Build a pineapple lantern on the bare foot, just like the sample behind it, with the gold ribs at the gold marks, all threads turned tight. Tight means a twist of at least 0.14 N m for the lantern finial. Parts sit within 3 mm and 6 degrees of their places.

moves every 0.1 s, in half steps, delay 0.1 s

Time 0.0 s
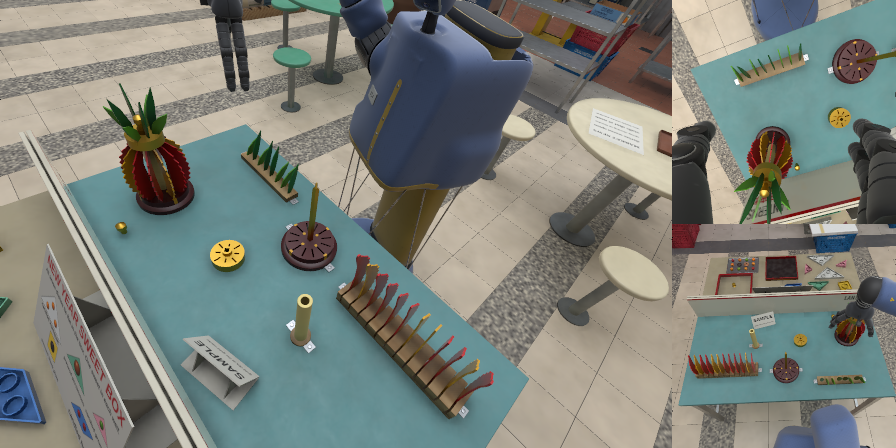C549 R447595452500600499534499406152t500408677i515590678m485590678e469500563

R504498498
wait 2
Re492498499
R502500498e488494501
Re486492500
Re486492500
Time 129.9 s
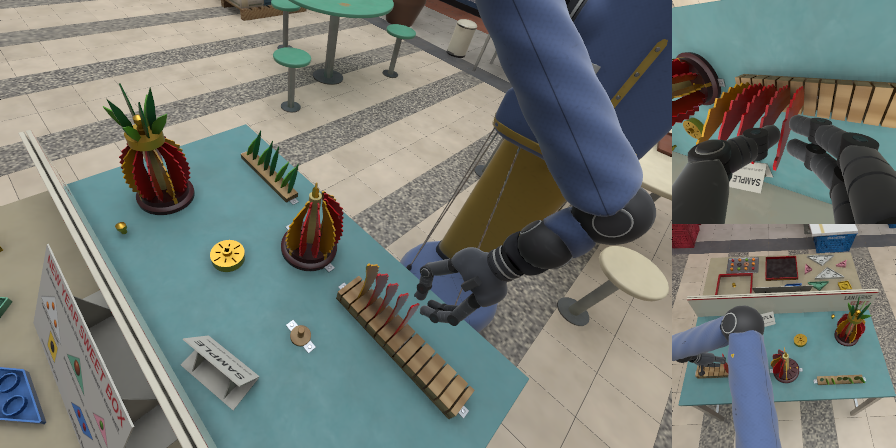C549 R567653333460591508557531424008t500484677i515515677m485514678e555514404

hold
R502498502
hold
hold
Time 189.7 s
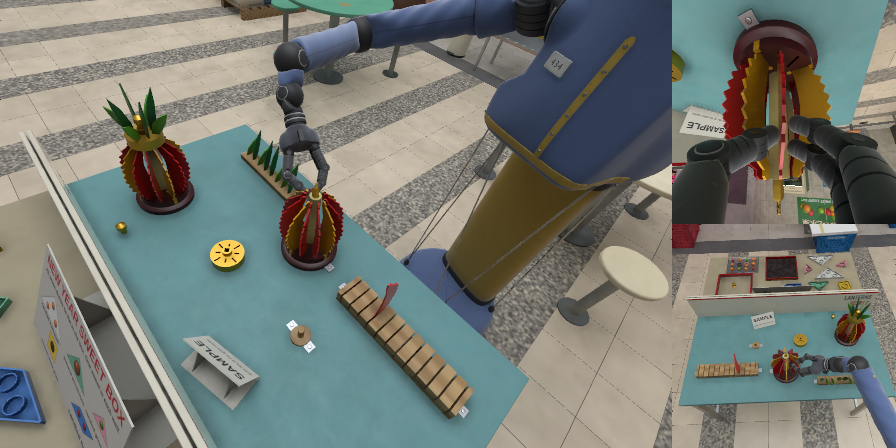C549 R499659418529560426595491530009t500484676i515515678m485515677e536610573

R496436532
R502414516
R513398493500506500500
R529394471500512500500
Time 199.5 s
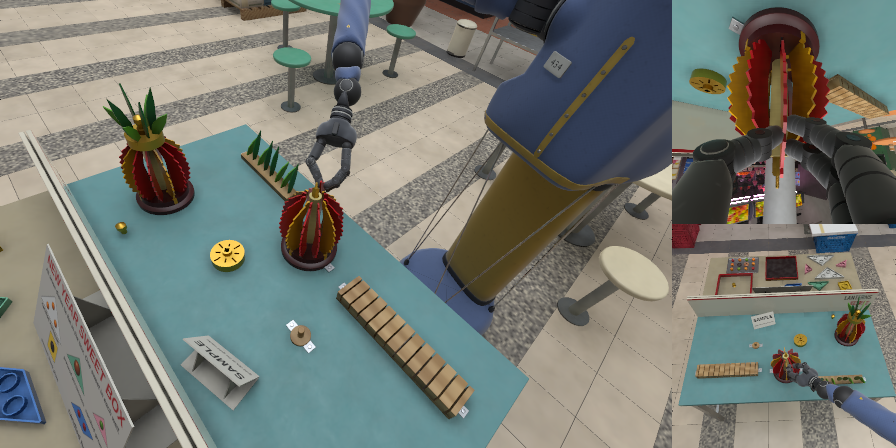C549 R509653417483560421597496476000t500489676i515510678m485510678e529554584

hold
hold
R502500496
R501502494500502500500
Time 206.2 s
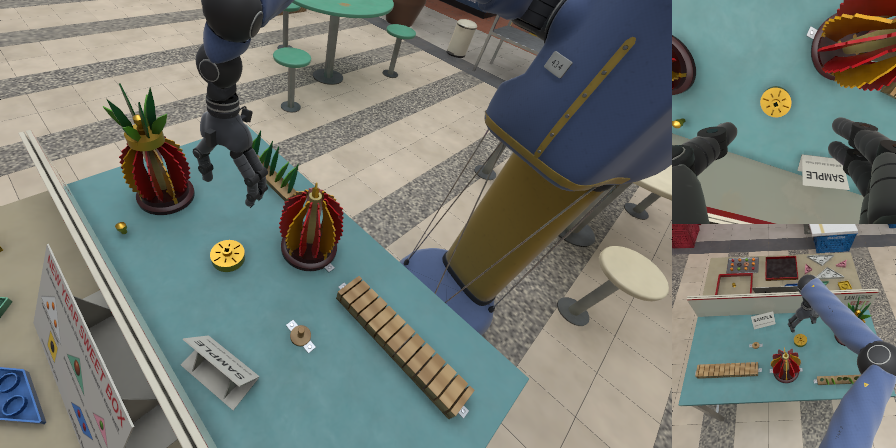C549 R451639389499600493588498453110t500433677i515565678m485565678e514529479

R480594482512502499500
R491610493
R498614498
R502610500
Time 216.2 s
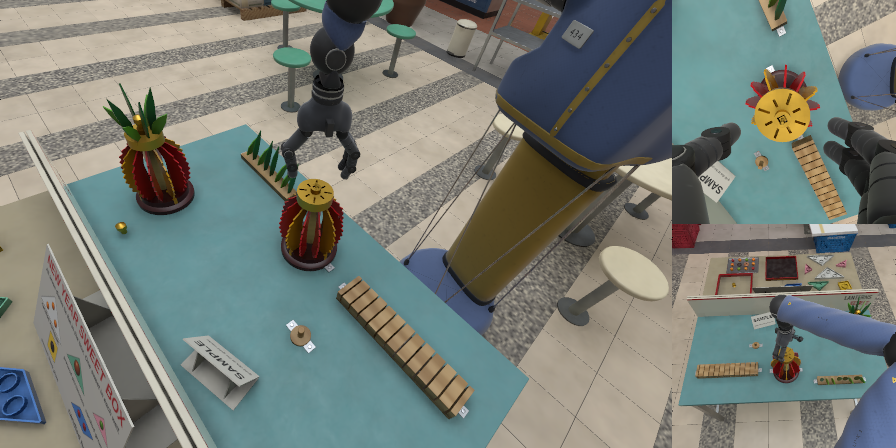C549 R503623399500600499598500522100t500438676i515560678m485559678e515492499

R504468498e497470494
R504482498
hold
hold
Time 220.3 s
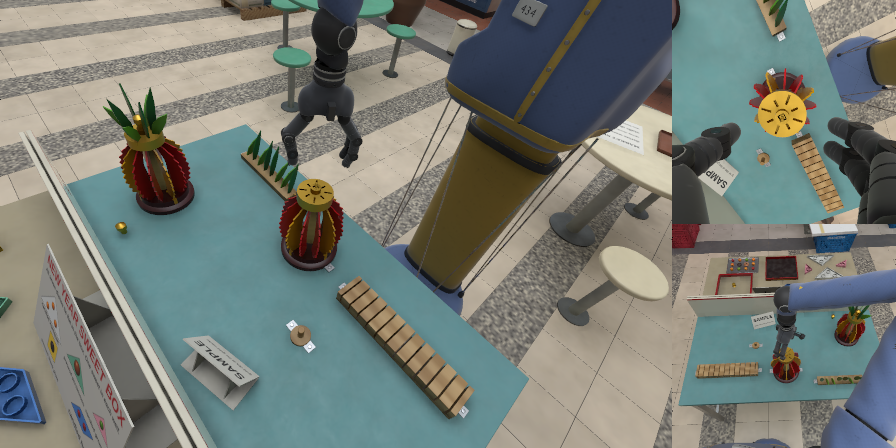C549 R503618400500600499598500522100t500438676i515560678m485560678e458488489

R519498528502506498500 B511492513
R519498526500504498500e500502522 B511493513
R517498524500504500500 B510493512
R518496522500504500500 B509493511
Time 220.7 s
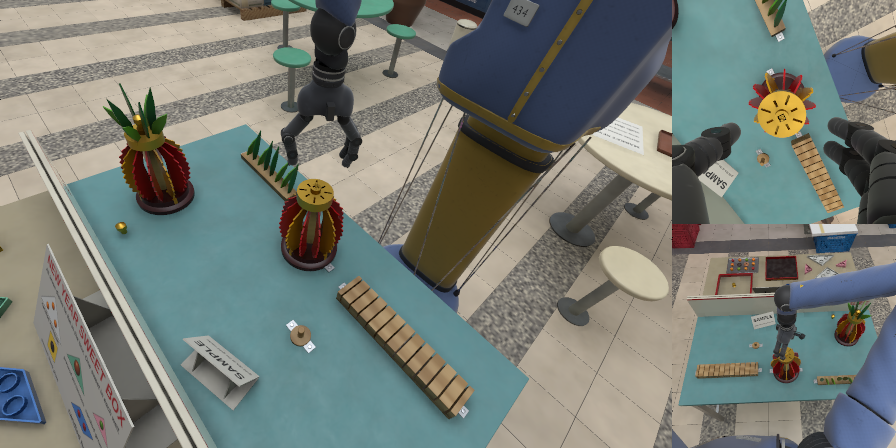C549 R503618400501600499598499522100t500438676i515560678m485560678e452488484

R516496522500504500500 B508493510
R514496520500504500500 B508494509
R512498517 B507495508
R511498513502502500500 B506495507
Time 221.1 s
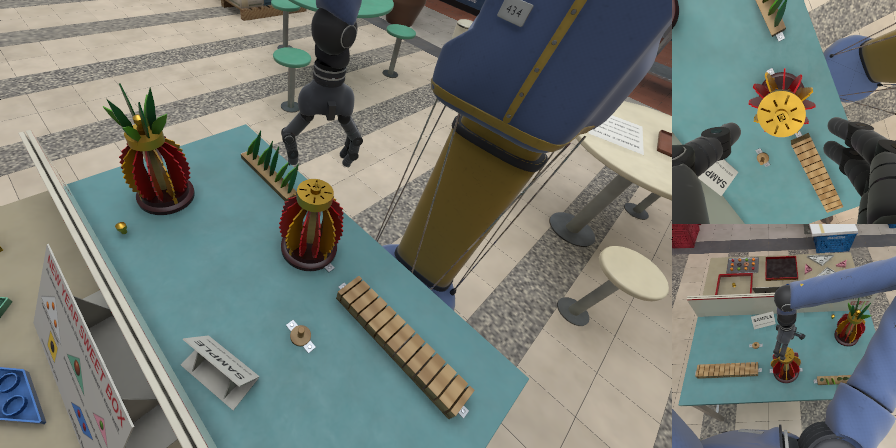C549 R503618400501600499598500521100t500438676i515560678m485560678e448488482

R511498513502502500500 B506496506
R511496511500502500500 B505497505
R509498509500502500500 B504497504
R507496507 B503498504
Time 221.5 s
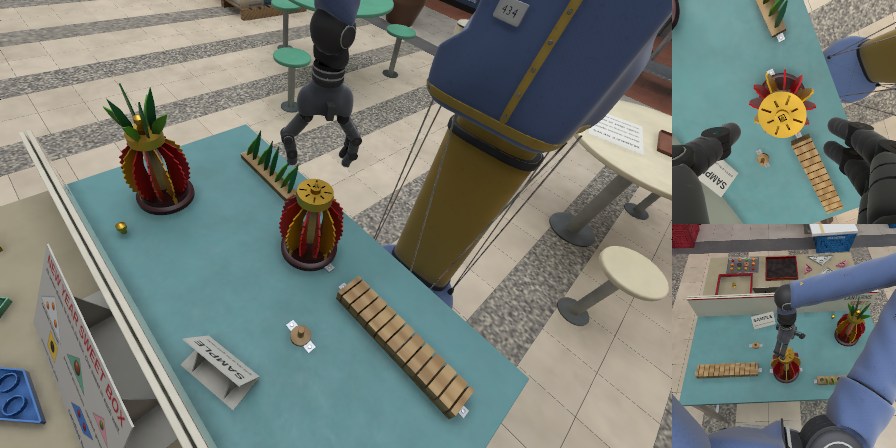C549 R503618400501600500598499522100t500438676i515560678m485560678e444489480

R506498505
B500499501
hold
hold
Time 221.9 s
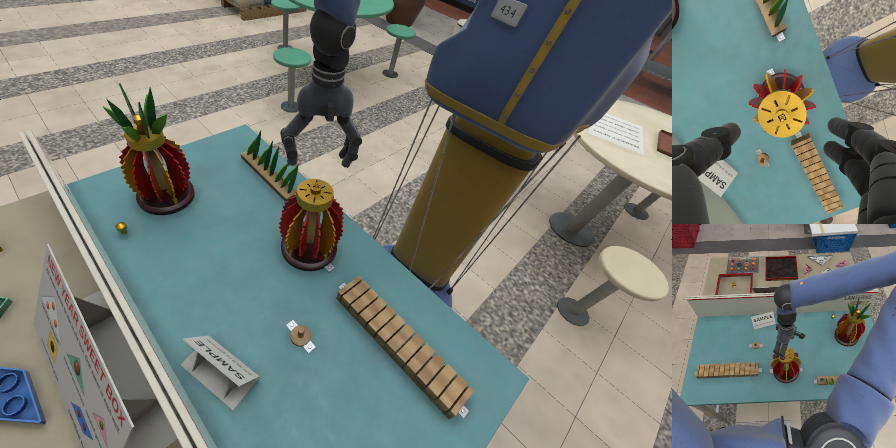C549 R503618400501600500598499522100t500438676i515560678m485560678e443489478

hold
hold
R470500501500510500500t500507500i500495500m500495500
R434502501500522500500t500514500i500488500m500488500
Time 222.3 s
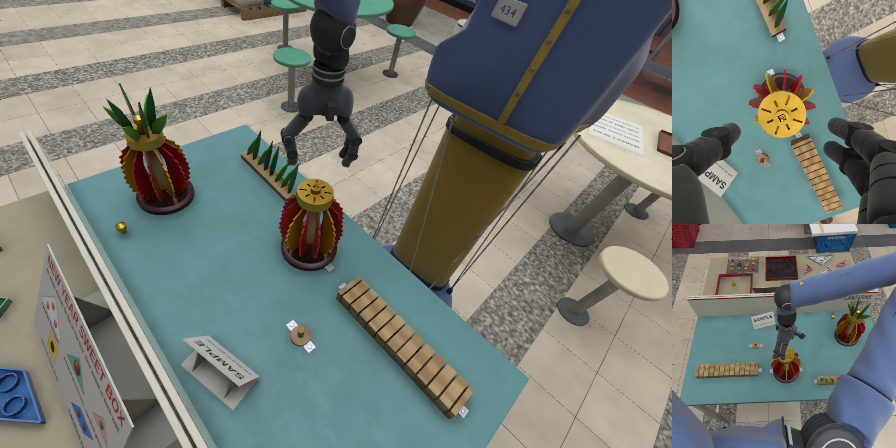C549 R503618400501600500598499522100t500438676i515560678m485560678e443489478

R403504501500530500500i500488500m500488500
R387506502500536500500i500488500m500488500e492520570
R381508503500538500500t500509500i500488500m500488500e495518564
R379506501500538502500t500511500i500488500m500488500e496518556
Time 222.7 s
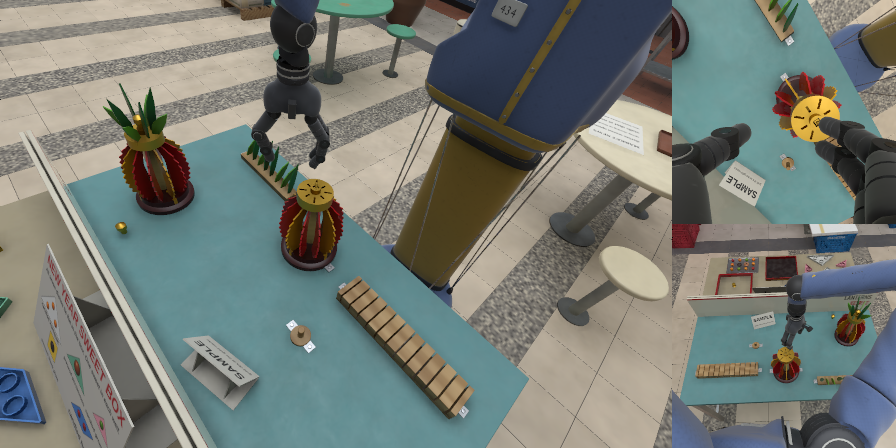C549 R484619401502600500600498502075t500451677i515548678m485548678e441492491

R381506499500536502500t500511500i500488500m500488500e497520544
R381506501500538502500t500512500i500488500m500488500e498518536
R379506501500538502500t500504500i500498500m500499500e497520528
R379506501500538502500t500506499i500496499m500496499e498516520
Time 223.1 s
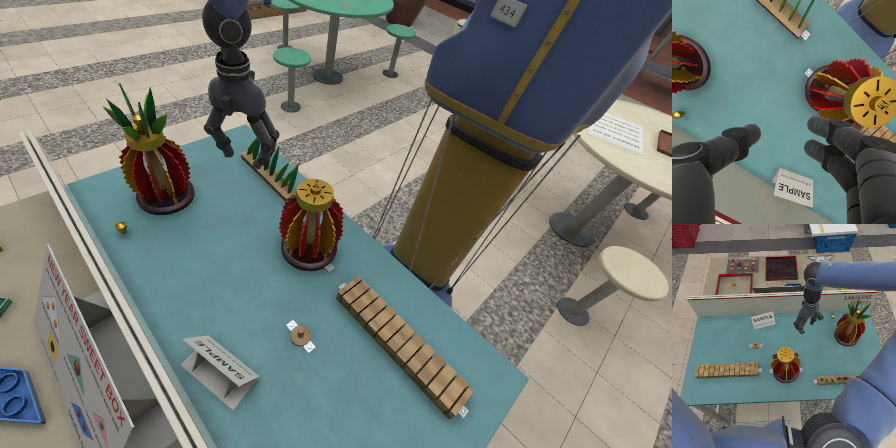C549 R454621401502600499595497470045t500465677i515533678m485532678e441497502

R379506501500538502500t500503500i500497500m500496500
R381506501500538502500t500505500i500495500m500495500
R381506501500538502500i500496500m500496500
R379506503500538502500t500507498i500495499m500495499e496516485
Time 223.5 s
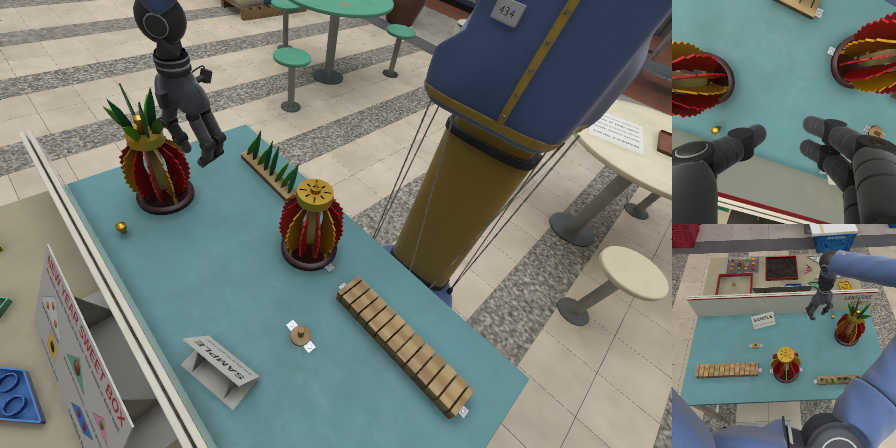C549 R427623402503600499583497445037t500469676i515529678m485529678e440500503

R381506501500538502500t500501500i500499500m500499500e496510477
R379506501500538502500t500505499i500496499m500496499
R381506501500538502500t500498501i500501500m500501500
R381506499500536504500i500501501
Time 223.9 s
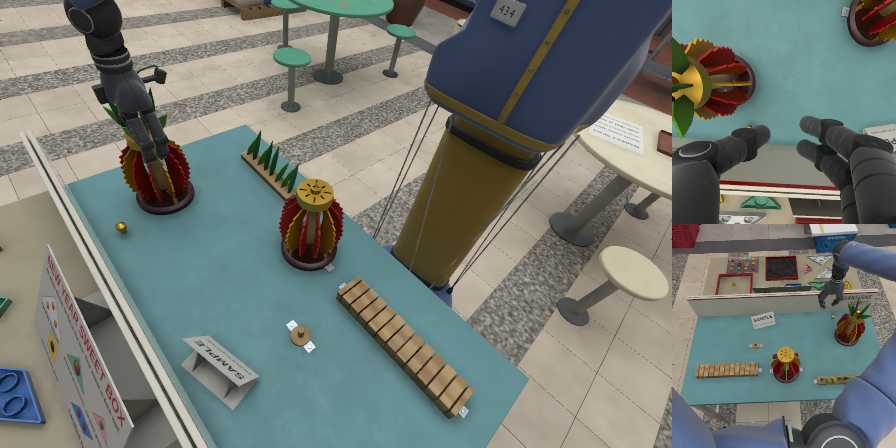C549 R404625402504600498567496426031t500473676i515527677m485526678e440502500

R385514499500536504500m500502501
R393526500500534502500
R413548500500528502500e495548433
R440566497500520504500e497554439
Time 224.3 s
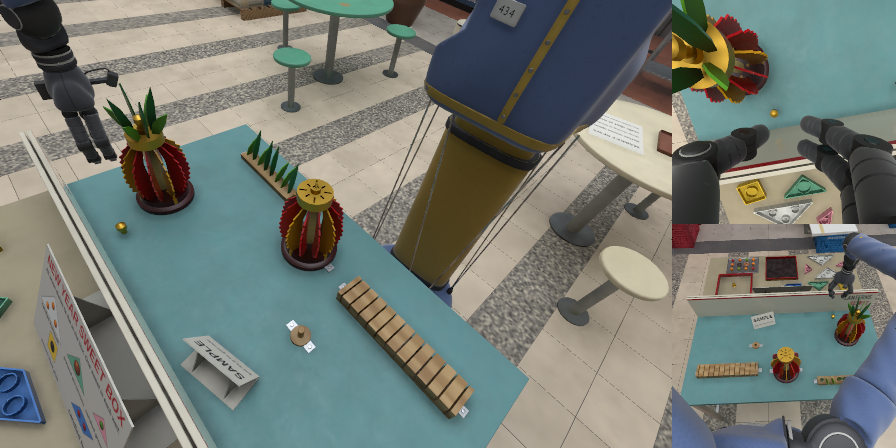C549 R379629403503600497546496411034t500471676i515528678m485527678e439508490

R468572498500512504500e498550460
R490564499
R502536498
hold
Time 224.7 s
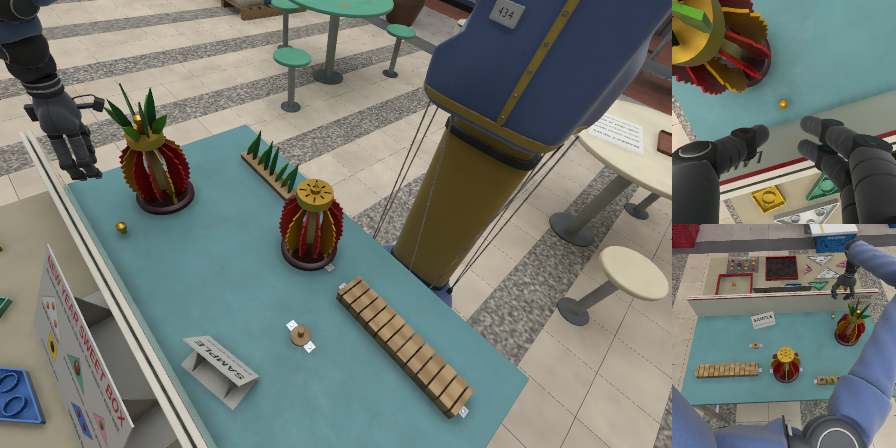C549 R369644403503600497536496407034t500471676i515528678m485527678e438517482

hold
R504496498500500502500
hold
hold
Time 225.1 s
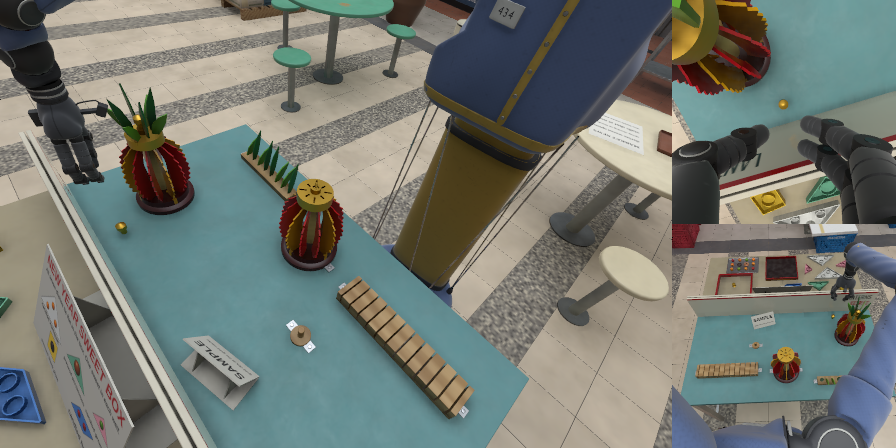C549 R369645403501600497536496407034t500471676i515528678m485527678e438518482

hold
hold
R506494501
hold
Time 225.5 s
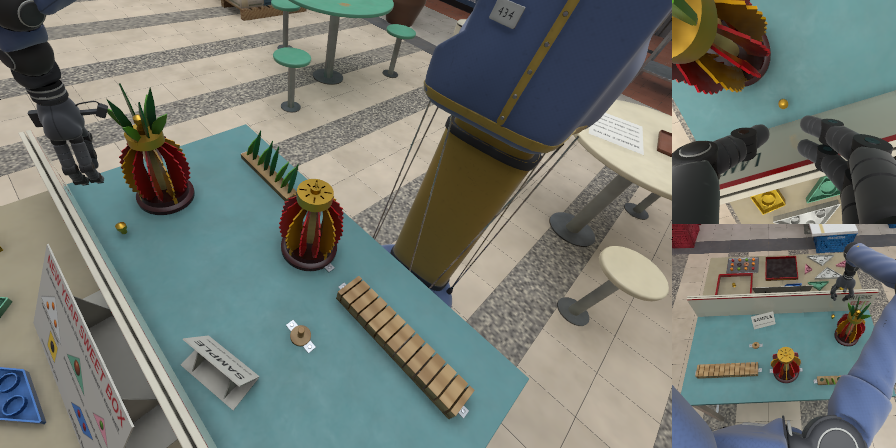C549 R369645402501600497537497407034t500471676i515528678m485527678e438517482

hold
hold
R504518498500514500500
R502538496500528500500
R502552496500534500500
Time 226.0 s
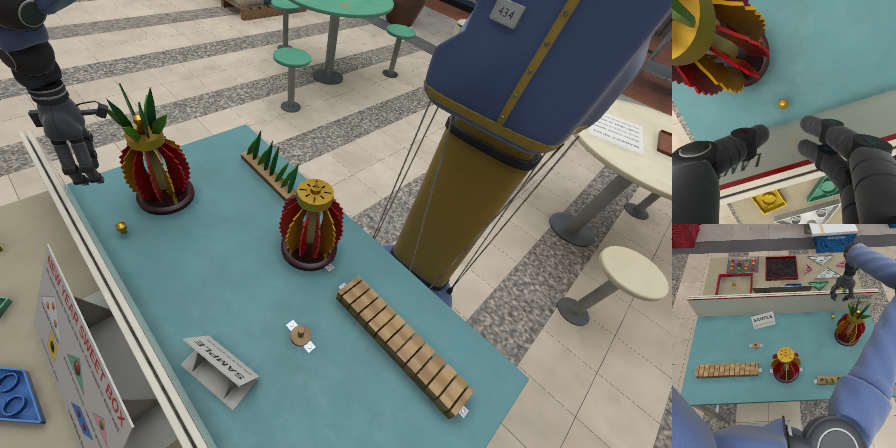C549 R370648402501600497530496405034t500471676i515528678m485527678e438521481

R502554498500532500500
R504556498500524502500
R502556500500516502500
R504558500
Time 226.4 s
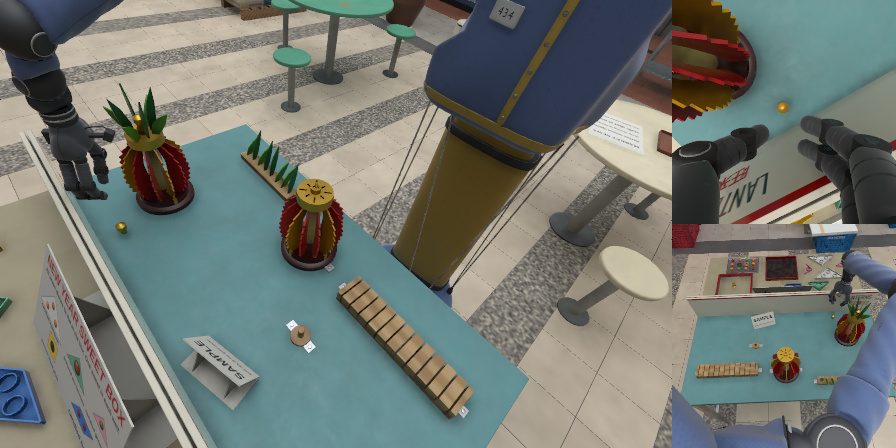C549 R369659401501600497511497401034t500471676i515528678m485527678e438528479

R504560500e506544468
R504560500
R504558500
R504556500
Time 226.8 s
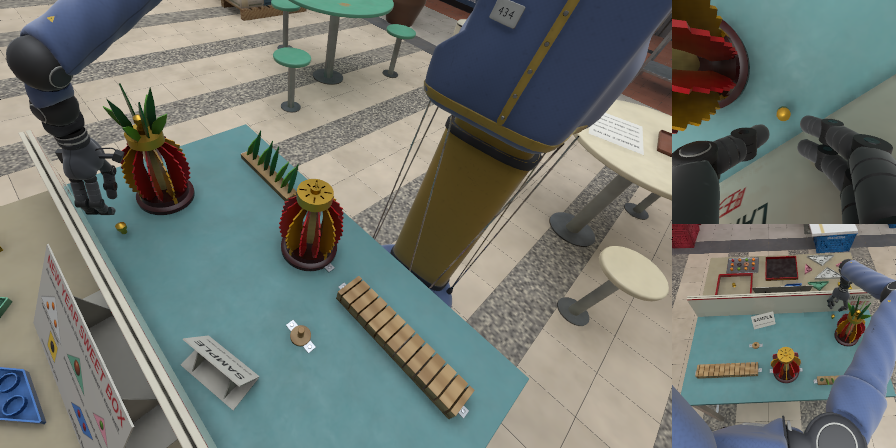C549 R369674401501600497508497400034t500471676i515528678m485527678e439538474

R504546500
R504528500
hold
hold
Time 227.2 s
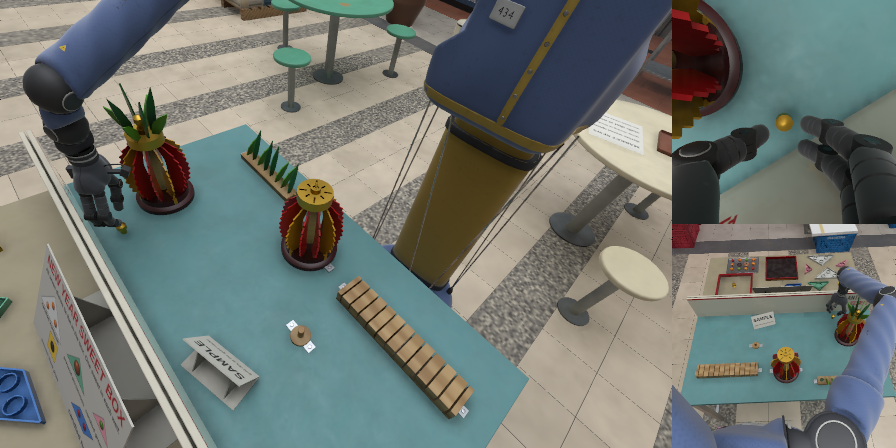C549 R369683401501600497508497400034t500471676i515528678m485527678e440543472

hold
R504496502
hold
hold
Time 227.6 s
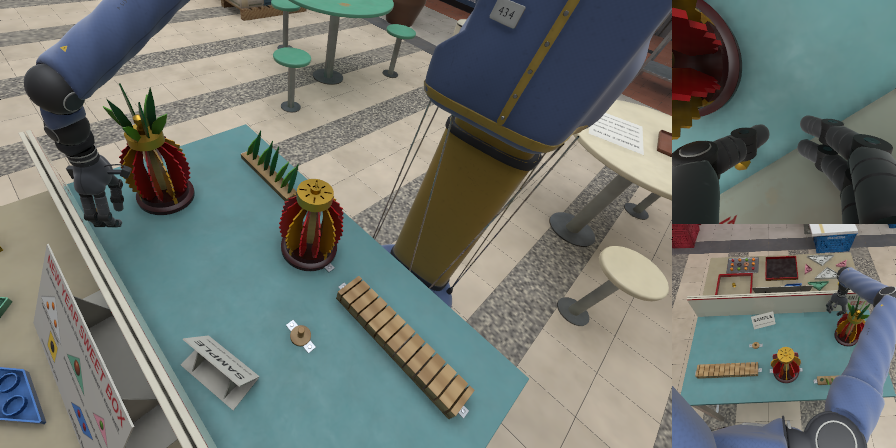C549 R369683401500600497508497400034t500471676i515528678m485527678e440543473

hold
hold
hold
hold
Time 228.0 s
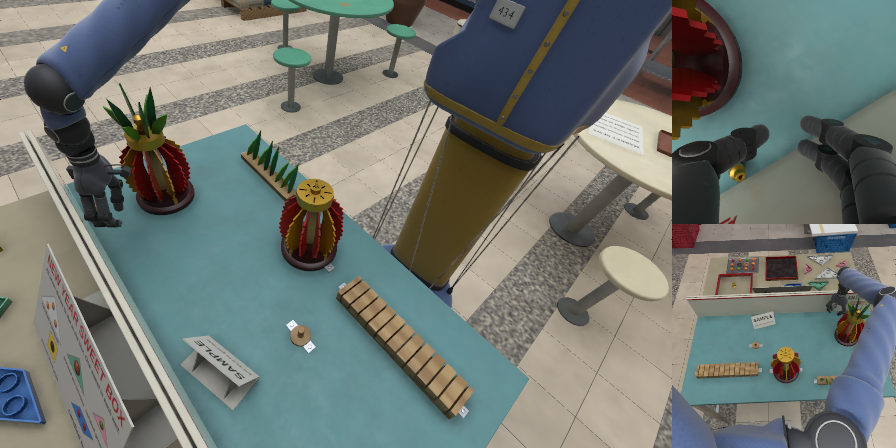C549 R369683401500600497508497400034t500471676i515528678m485527678e440543473

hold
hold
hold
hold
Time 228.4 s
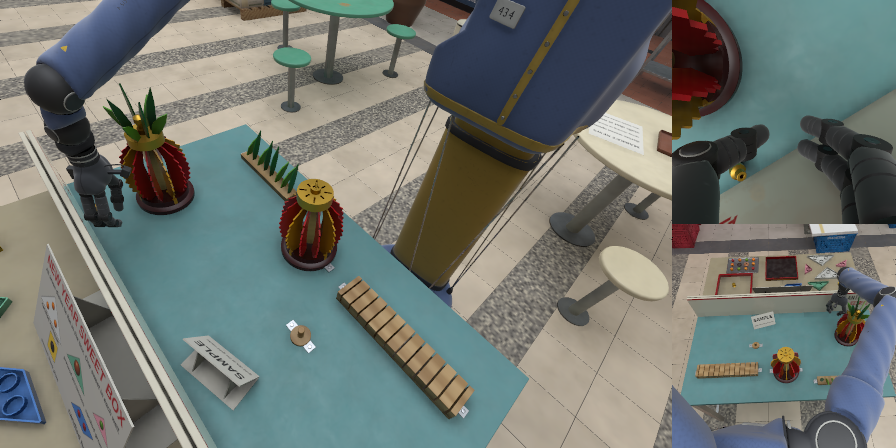C549 R369683402500600497508497400034t500471676i515528678m485527678e440543473

hold
hold
R506472501500490500500
R508450499500478500500
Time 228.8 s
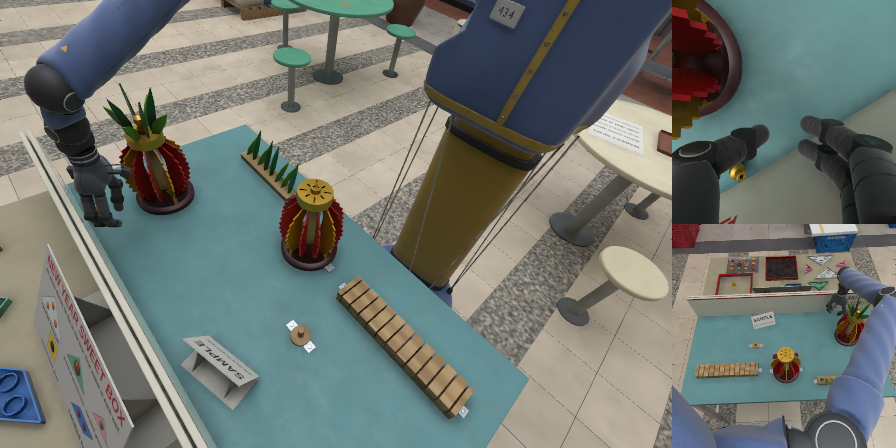C549 R369681402500600497511497401034t500471676i515528678m485527678e439542473

R508436499500474500500
R510434499500476500500e496460496
R511422495500482500500e496454498
R511414491500486500500e500452498
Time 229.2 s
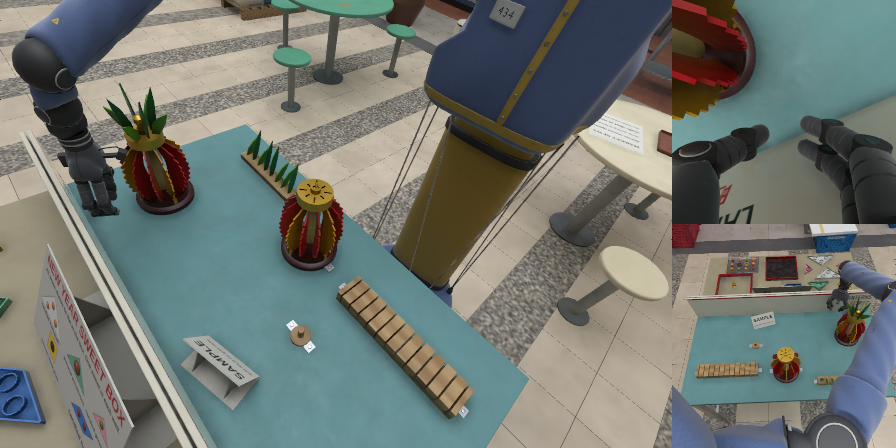C549 R371670401500600497527497404034t500471676i515528678m485527678e438534476

R511408491500490498500
R513406491500492498500
R515408494502490500500
R515402496500484502500
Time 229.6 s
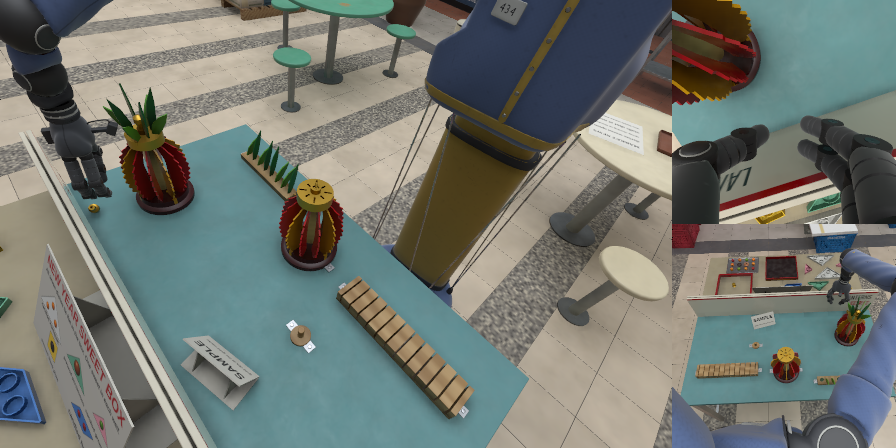C549 R373649399500600496535496406034t500471676i515528678m485527678e438519481

R518406504497472506500e502462538
R521412514495462509500e501470561
R523424525493454511500e504470577
R523434529490450513500e505468581
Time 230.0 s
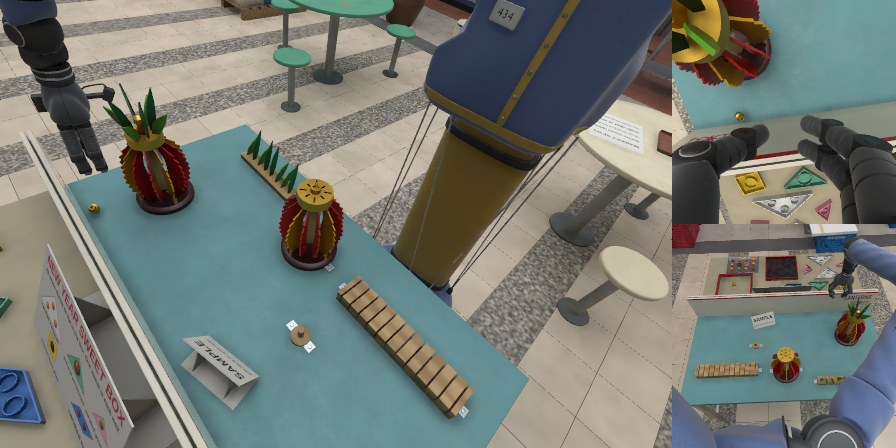C549 R376630401495600492558496419034t500471676i515528678m485527678e438510496

R521454527491456511500e506482571
R516462518491464507500e506490555
R511478509494480503500
hold
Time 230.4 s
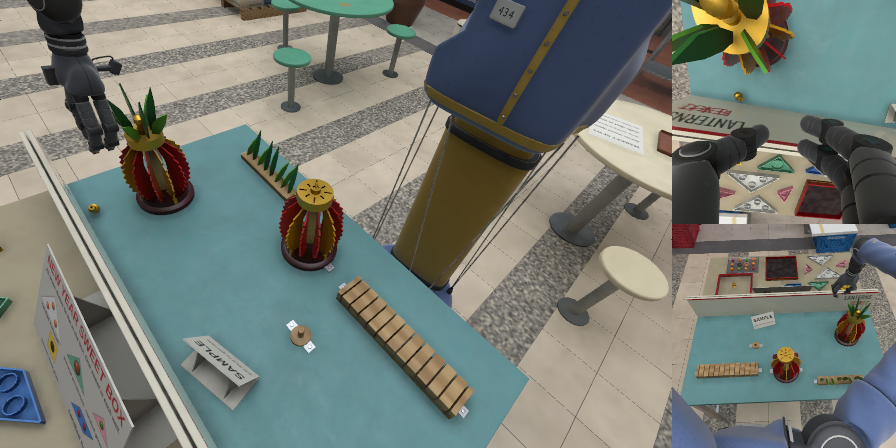C549 R379623405492598485577496436034t500471676i515528678m485527678e440506508

hold
hold
hold
R504494504
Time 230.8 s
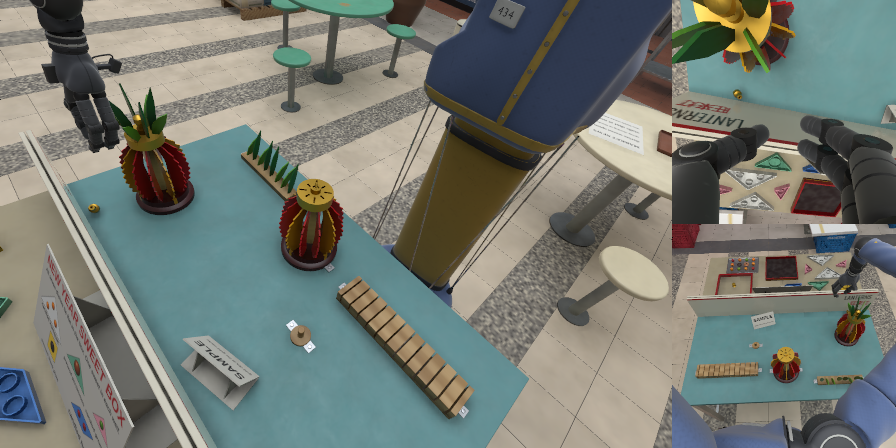C549 R379623405492598484577496437034t500471676i515528678m485527678e440506510

hold
hold
hold
hold
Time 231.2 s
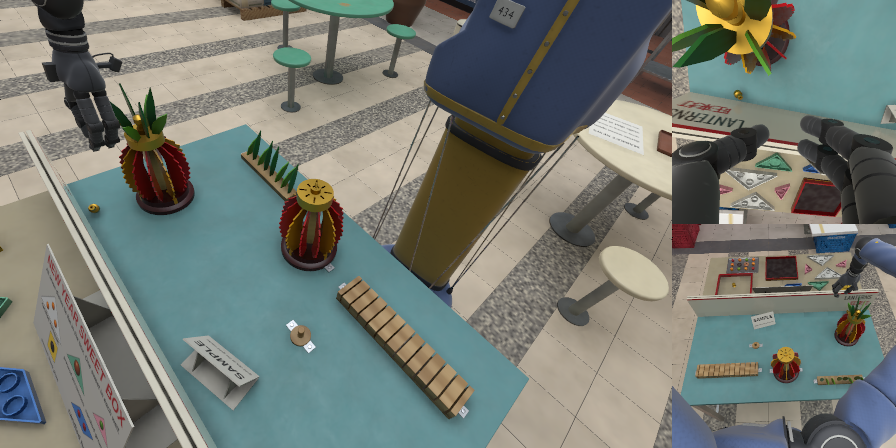C549 R379623406492598484577496437034t500471676i515528678m485527678e440506510

B500497501
B499492502
B499485504
B499479506
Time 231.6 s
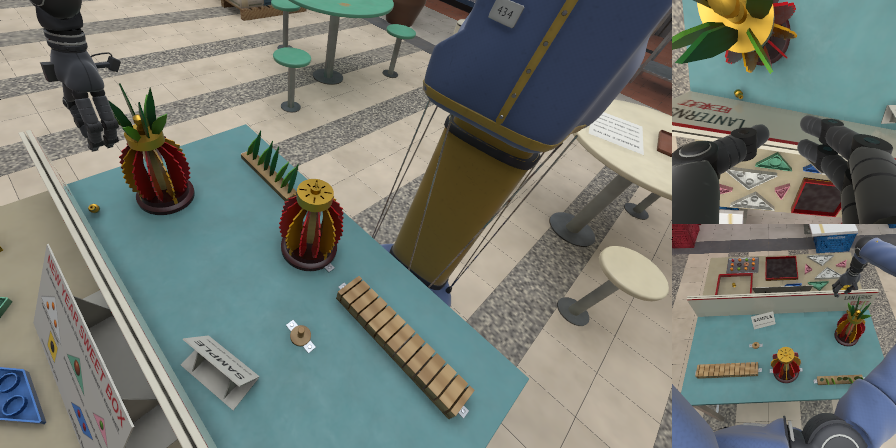C549 R377623406492598484578496437034t500471676i515528678m485527678e437506512

B498474507
B497470508
B497466509
B497462510
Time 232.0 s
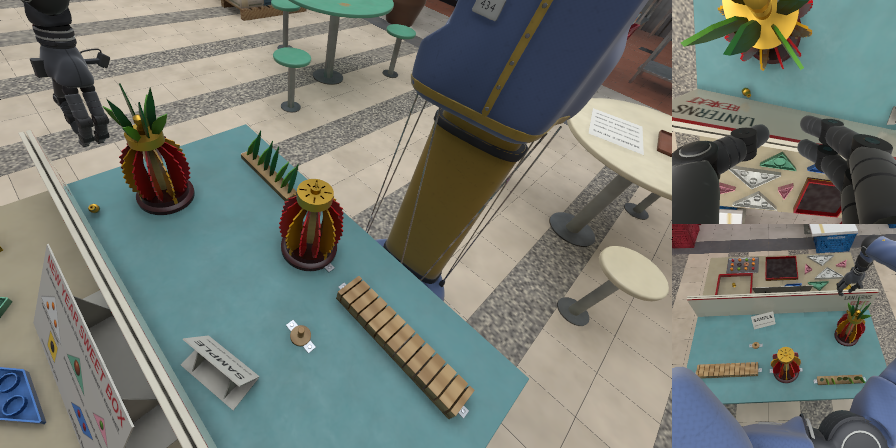C549 R370623410492598483579496439034t500471676i515528678m485527678e428506516

B497459510
B497458511
B497456511
B497456511
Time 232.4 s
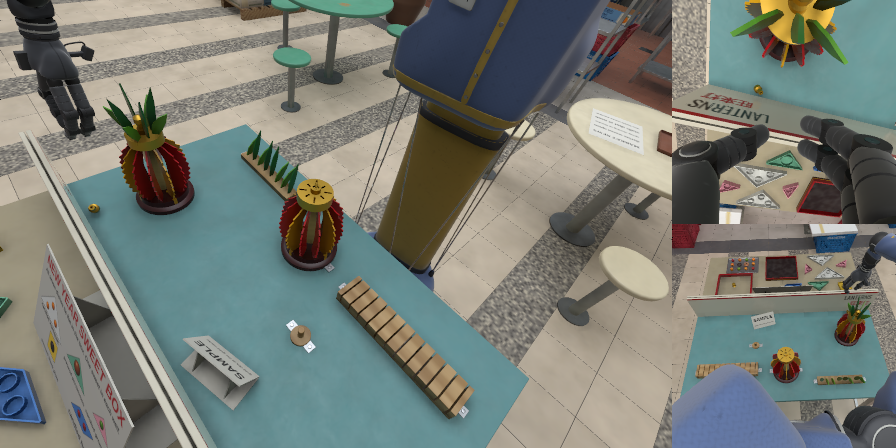C549 R361623414493598483581496441034t500471676i515528678m485527678e418506521

B497458511
B497460510
B497464509
B498468509
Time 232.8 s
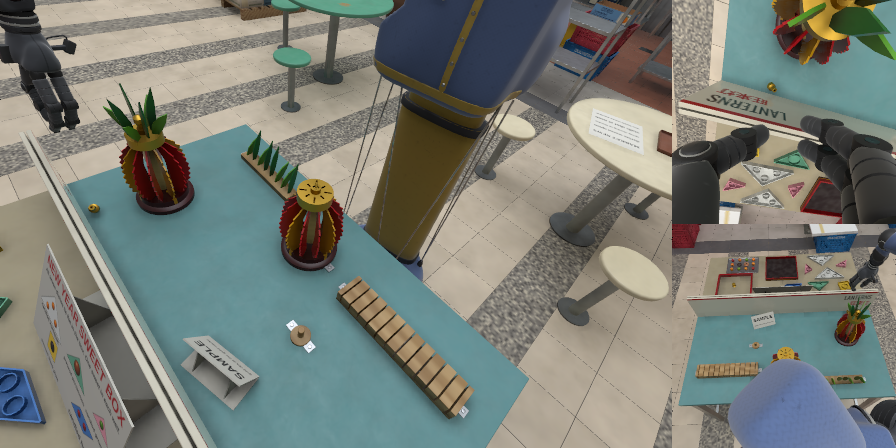C549 R351623419493598483583496444034t500471676i515528678m485527678e404506527

B498471508
B498476506
B499482504
B499489503
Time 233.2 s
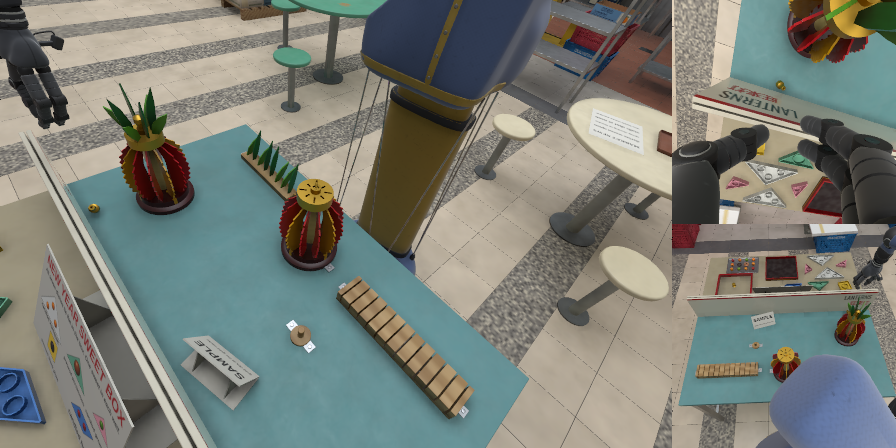C549 R344623421494598483584496446034t500471676i515528678m485527678e393506532

B499495501
hold
hold
hold
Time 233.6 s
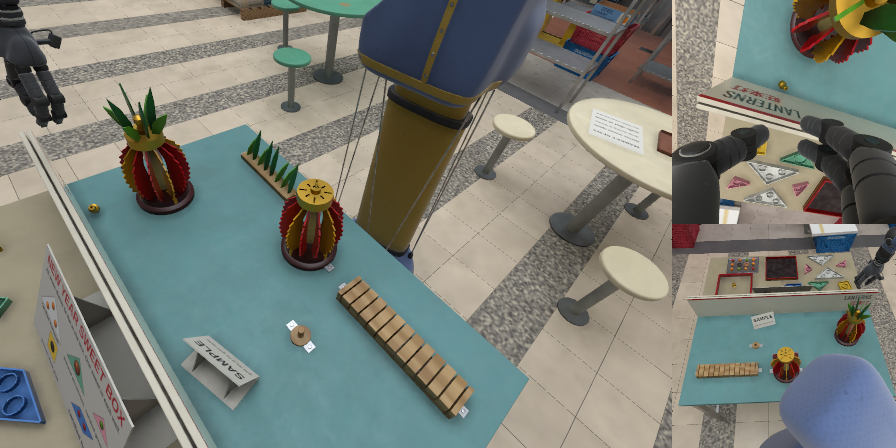C549 R343623422494598483584496446034t500471676i515528678m485527678e392506532

hold
R502526500t500497500i500502500m500502500
R504556496t500496500i500504500m500504500
R507572495t500496500
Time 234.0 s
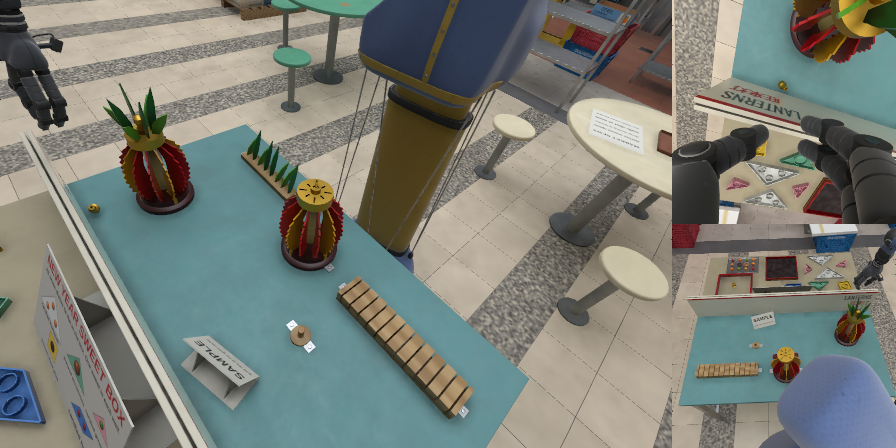C549 R343629421494598483584496446038t500469676i515529678m485529678e392509531

R505572492
R504570496e497534473
R504568498
R504566500
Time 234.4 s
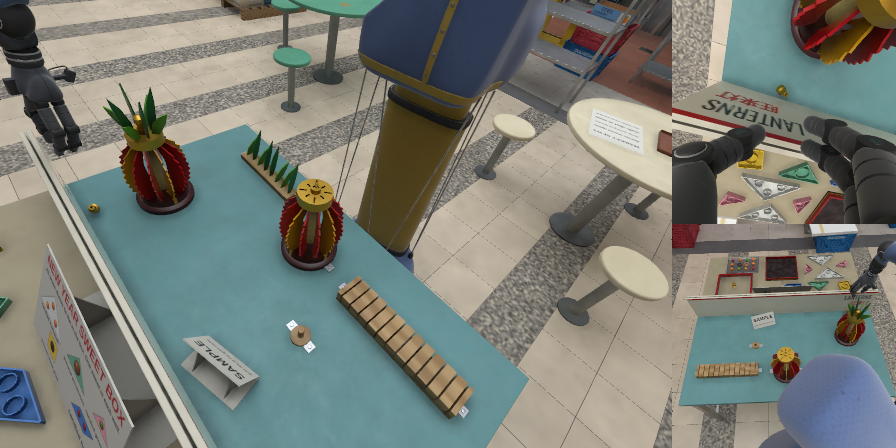C549 R343643420494598483584496446042t500467676i515532678m485531678e391514527

R504566502
R506566503
R504568500
R504566500e501538474
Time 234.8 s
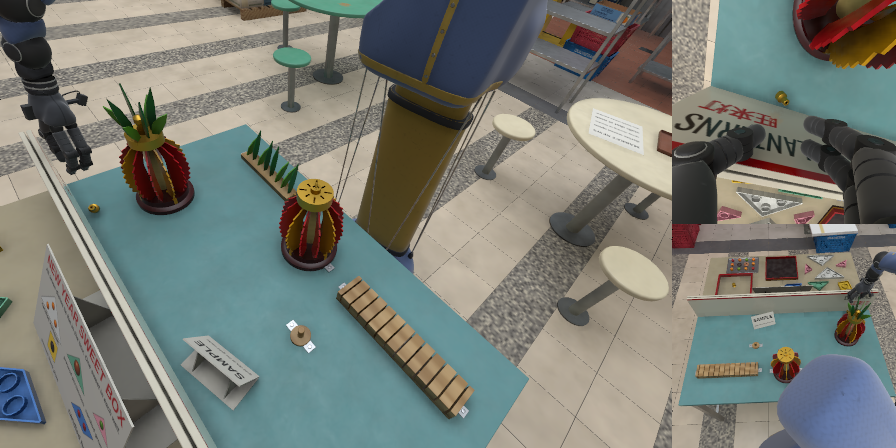C549 R344658420494598483584496446042t500467676i515532678m485531678e391522524

R504566500e501536472
R504566502
R502564500
R504564502
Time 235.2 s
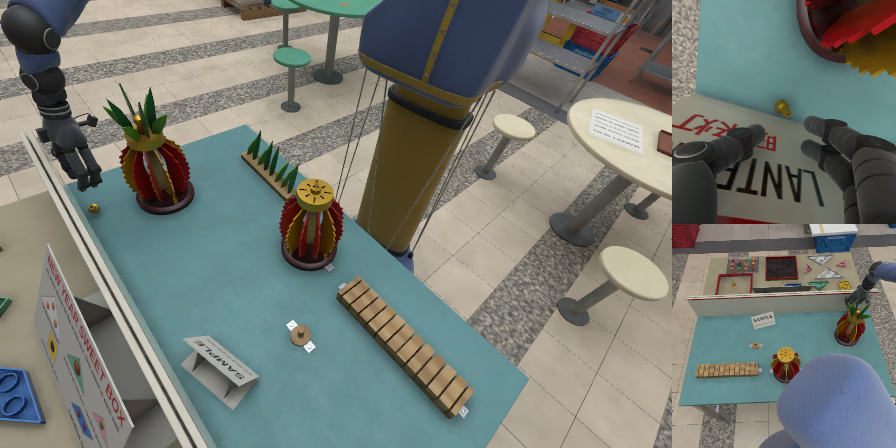C549 R344673420494598483584496446042t500467676i515532678m485531678e391529519

R504554502
R504530502
R502506500
R504496500
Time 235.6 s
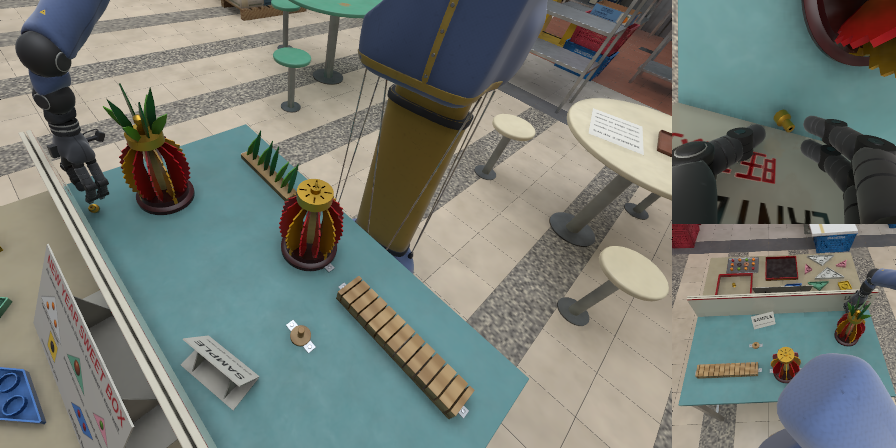C549 R343683420494598483584496446042t500467676i515532678m485531678e391536516

R504496500500500500500
hold
hold
hold
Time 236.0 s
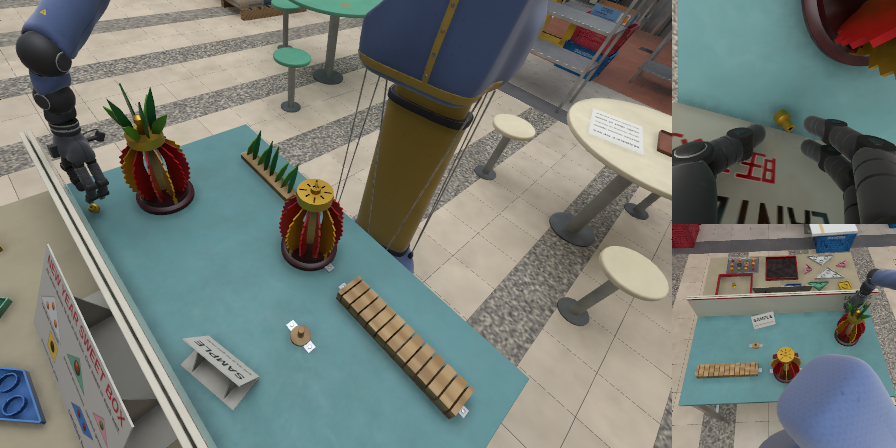C549 R343683420494598483584496446042t500467676i515532678m485531678e391536516

hold
R502496498
hold
hold
hold
